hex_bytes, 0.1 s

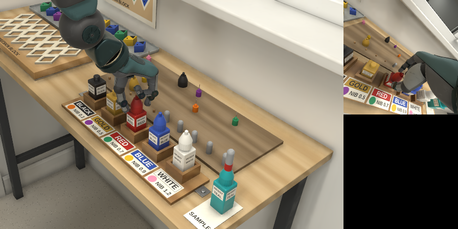R -43 516 756, -1 100 4, 86 -1 51, 21, tips 15 21 124, 15 72 126, 6 43 74. Camera 606, 3 58 81, 100 -6 0

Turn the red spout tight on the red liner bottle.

8098028057D46E0671CB67FF8198007F87D47F9800800800
